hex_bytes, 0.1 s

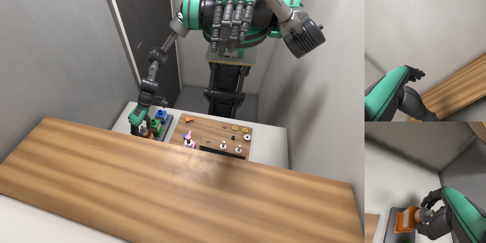R -234 687 496, 0 100 1, -67 1 -75, 35, tips 15 22 124, 24 72 125, 7 72 125, -10 40 59, -22 40 54. L 70 230 395, -14 87 -48, 24 50 83, 96, tips 15 12 123, 21 -106 124, 4 -106 125, -13 -107 122, -28 -104 102. Base. Camera 855, -6 78 62, 100 8 0

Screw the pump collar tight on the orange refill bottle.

7FF7F68007FA7F856F948800800800801811800800800800800800800800800800800800800800800800000800800800800800800800800800800800800800800800800800800
